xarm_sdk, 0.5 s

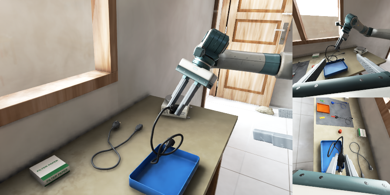R 716 -164 259, 50 5 -86, 48 -84 23, 27. L 558 83 319, 39 -89 -24, -90 -43 12, 128. Camera 980 454 563, -24 -90 -37, -97 24 3
right.set_servo_cartesian([716.5, -163.7, 258.8, 165.2, -26.7, 36.6])
right.set_gripper_position(178)
left.set_servo_cartesian([557.7, 83.2, 319.3, 154.0, -74.2, -39.5])
left.set_gripper_position(850)

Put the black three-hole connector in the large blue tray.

right.set_servo_cartesian([719.7, -163.8, 127.0, 165.3, -26.9, 36.7])
right.set_gripper_position(2)
left.set_servo_cartesian([557.4, 83.1, 319.5, 154.2, -74.2, -39.8])
